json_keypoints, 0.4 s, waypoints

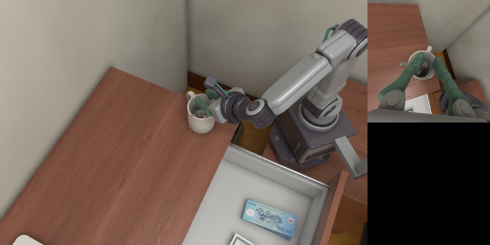R 372 -52 993, 27 -70 -66, -93 -36 0, 20. Camera 556 379 1768, -12 -44 -89, -95 32 -3
{"arm": {"points": [339.4, 32.0, 1072.6, 390.3, -44.9, 993.2, 353.0, -59.1, 993.2]}}

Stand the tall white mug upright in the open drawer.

{"arm": {"points": [294.3, 52.4, 1103.2, 361.9, -7.5, 1021.7, 328.5, -29.5, 1020.0]}}
